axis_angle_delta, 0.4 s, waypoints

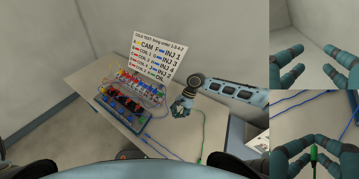R 322 -255 968, -38 20 -90, 79 58 -21, 0, tips 19 -4 130, 19 6 130, -19 12 130, -19 -13 131. L 498 409 1521, 65 -14 75, 61 -49 -62, 30, tips 19 23 131, 19 -24 131, -19 -24 131, -19 23 131. Base. Head -2 52. Camera 128 -2 1470, 61 -2 -79, -4 -100 0

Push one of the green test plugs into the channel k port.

right position: 11.7 4.4 4.7; rotation: -0.71 -0.66 -0.26 29.0; thumb: 0.0 0.9 -0.5; index: 0.0 -1.6 -0.9; middle: 0.0 -1.6 -0.8; ring: 0.0 1.7 -0.8
left position: 0.0 0.0 0.0; gripper: 3.1; thumb: 0.0 0.1 0.0; index: 0.0 0.0 0.0; middle: 0.0 0.0 0.0; ring: 0.0 0.0 0.0
base: 0.0 0.0 0.0
head: 0.1 0.0
